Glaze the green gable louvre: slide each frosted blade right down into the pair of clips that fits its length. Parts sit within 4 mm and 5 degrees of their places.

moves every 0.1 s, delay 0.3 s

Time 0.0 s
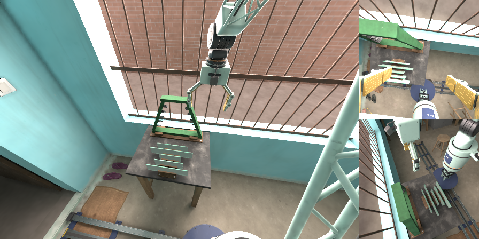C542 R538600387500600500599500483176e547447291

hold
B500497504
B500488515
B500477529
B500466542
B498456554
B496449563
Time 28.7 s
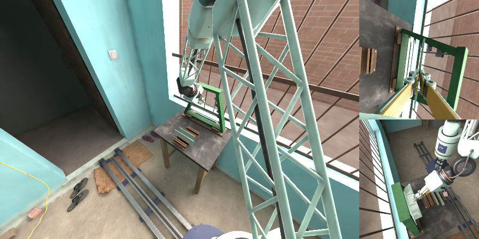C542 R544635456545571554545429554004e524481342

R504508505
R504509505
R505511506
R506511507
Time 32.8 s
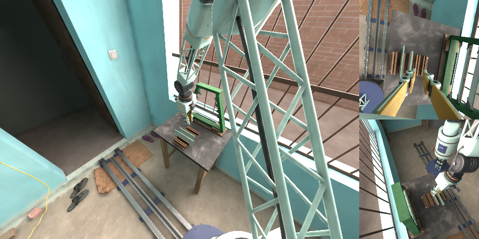C542 R516658421513598515563480575024e523480341

R495518494
R499511498
R500505499
hold
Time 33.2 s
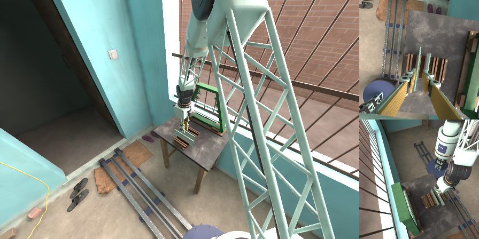C542 R508671412502600501564498577024e523488349

hold
R500509500
R500518501
R500525501
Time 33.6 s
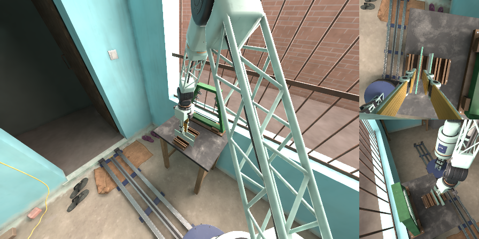C542 R507674411500600500564500577024e523490350

R500525500
R500521500
R499513500
R500505499
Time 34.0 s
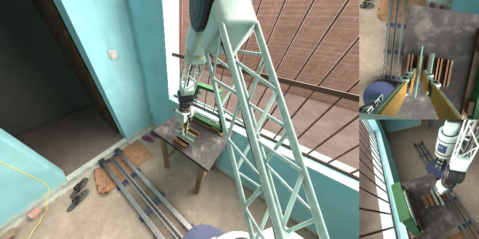C542 R507681412500600500564500577024e522494354

hold
hold
R500500500500500500476
hold
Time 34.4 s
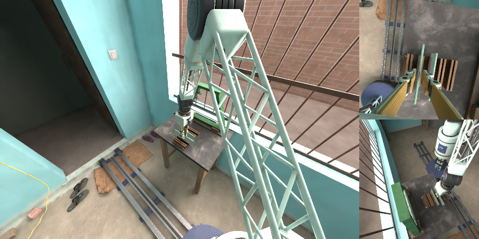C542 R507688411500600500564500577024e521499358

hold
hold
hold
hold
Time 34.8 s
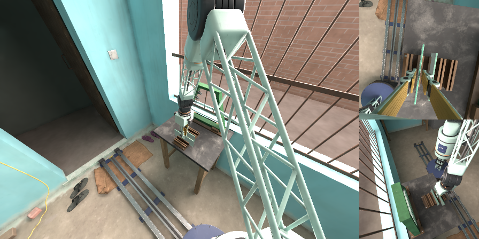C542 R507688411500600500564500577020e521499358

R500498500
R499490500
R500479500
R500466500
